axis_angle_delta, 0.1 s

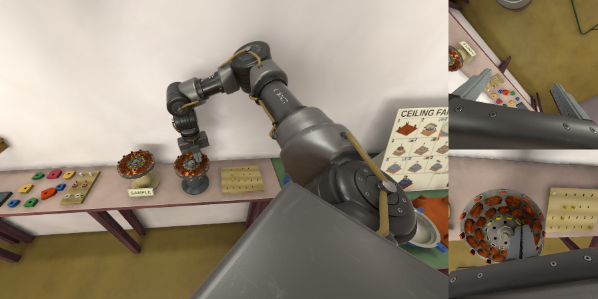R 540 -350 161, -5 -10 -99, -45 -88 11, 2. L 583 246 498, 0 0 -100, 0 100 0, 110. Base. Head -46 43. Camera 108 -60 691, 51 -53 -68, -72 -69 0

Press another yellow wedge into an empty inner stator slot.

right position: 0.0 0.0 0.0; gripper: 1.4
left position: 0.0 0.0 0.0
base: 0.0 0.0 0.0
